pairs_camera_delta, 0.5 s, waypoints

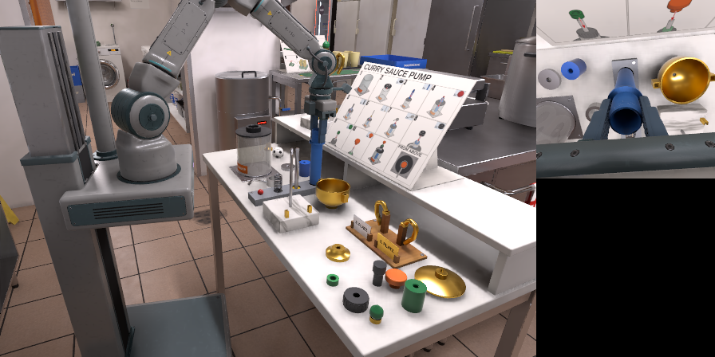R 155 -130 1121, 0 91 41, 41 38 -83, 35. Base. Camera 527, 0 -91 -41

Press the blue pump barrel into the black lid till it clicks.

position x=-81 y=-148 z=+0 rotation rx=+0.0 ry=+0.1 rz=+0.0 grip=-10 | base forward=+0 left=+0 turn_left=+0.0
